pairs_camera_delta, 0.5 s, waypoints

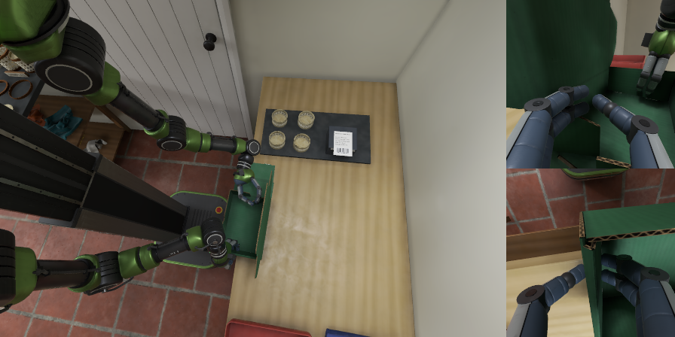R -78 344 997, 29 31 91, 16 -95 27, 14, tips 0 -12 142, 12 20 145, -12 19 146. L 3 134 1014, 36 87 -34, -91 41 7, 3, tips 0 11 145, 12 -10 146, -12 -8 145. Base. Camera 1881, -9 -35 -93

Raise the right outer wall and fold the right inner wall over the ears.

R: position x=+0 y=-1 z=-5 rotation rx=+0.1 ry=+0.1 rz=+0.0 grip=-14 thumb thumb_x=+0 thumb_y=+13 thumb_z=-5 index index_x=+0 index_y=-14 index_z=-4 middle middle_x=+0 middle_y=-17 middle_z=-6 | L: position x=-1 y=+2 z=+5 rotation rx=-0.2 ry=-0.3 rz=+0.0 grip=+3 thumb thumb_x=+0 thumb_y=+1 thumb_z=+0 index index_x=+0 index_y=-1 index_z=+0 middle middle_x=+0 middle_y=-3 middle_z=+1 | base forward=+0 left=+0 turn_left=+0.0
